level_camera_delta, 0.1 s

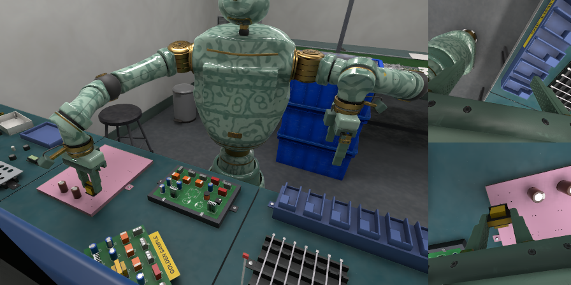R -342 506 552, -1 100 0, -90 0 43, 35. L 346 404 605, 0 100 1, -21 1 -98, 110. Base. Camera 574, 1 54 84, 100 -2 0

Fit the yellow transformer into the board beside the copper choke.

R542486505500500500494 L500500500 B500500500
